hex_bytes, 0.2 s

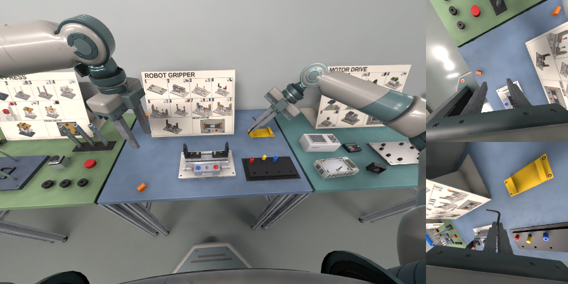R 174 407 455, -57 82 -3, 70 47 -54, 5. L -233 328 321, 0 100 0, 26 0 97, 56. Base. Camera 522, 0 74 67, 100 0 0

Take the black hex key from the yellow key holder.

67770C8169497A634DFFF5AF9267228047F4AB9AF8800800800
